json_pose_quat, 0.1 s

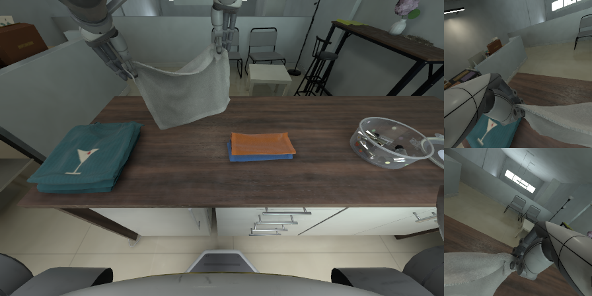R 684 9 1238, 16 7 -98, 98 -12 15, 0, tips 16 36 134, 26 51 135, 7 52 136, -11 51 132. L 590 268 1198, 20 -14 -97, -64 -77 -2, 0, tips 18 -44 134, 27 -54 136, 5 -51 134, -11 -51 131. Base. Head 0 49. Camera 134 2 1379, 66 0 -75, 0 -100 0
{"right": {"position": [0.684, 0.009, 1.238], "rotation": [0.027, 0.744, 0.662, 0.085], "gripper": 0.000, "thumb": [0.016, 0.036, 0.134], "index": [0.026, 0.051, 0.135], "middle": [0.007, 0.052, 0.136], "ring": [-0.011, 0.051, 0.132]}, "left": {"position": [0.590, 0.268, 1.198], "rotation": [0.031, 0.933, -0.340, 0.117], "gripper": 0.000, "thumb": [0.018, -0.044, 0.134], "index": [0.027, -0.054, 0.136], "middle": [0.005, -0.051, 0.134], "ring": [-0.011, -0.051, 0.131]}, "base": [0.000, 0.000, 0.000], "head": [0.001, 0.849]}

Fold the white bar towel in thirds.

{"right": {"position": [0.693, 0.014, 1.229], "rotation": [0.032, 0.707, 0.701, 0.090], "thumb": [0.021, 0.074, 0.114], "index": [0.017, 0.029, 0.123], "middle": [0.005, 0.040, 0.128]}, "left": {"position": [0.578, 0.268, 1.203], "rotation": [0.016, 0.931, -0.355, 0.085], "thumb": [0.023, -0.084, 0.111], "index": [0.018, -0.030, 0.123], "middle": [0.005, -0.040, 0.128]}, "head": [0.002, 0.849]}
